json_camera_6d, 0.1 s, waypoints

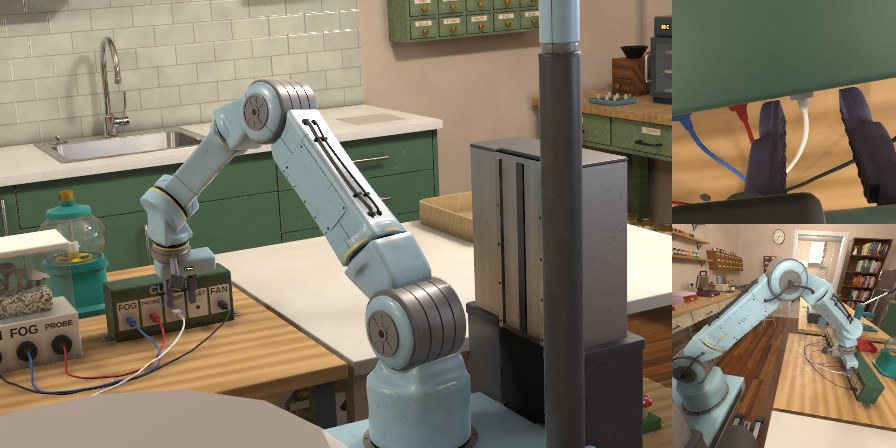R -298 138 2044, -4 90 43, 90 -15 40, 31. Camera 653, -6 -97 -23
{"arm": {"position": [-0.298, 0.138, 2.044], "rotation": [-0.431, -0.403, 0.808, 0.902, -0.155, 0.404], "gripper": 0.031}}

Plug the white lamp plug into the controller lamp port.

{"arm": {"position": [-0.283, 0.109, 1.998], "rotation": [-0.431, -0.403, 0.808, 0.902, -0.155, 0.403], "gripper": 0.048}}
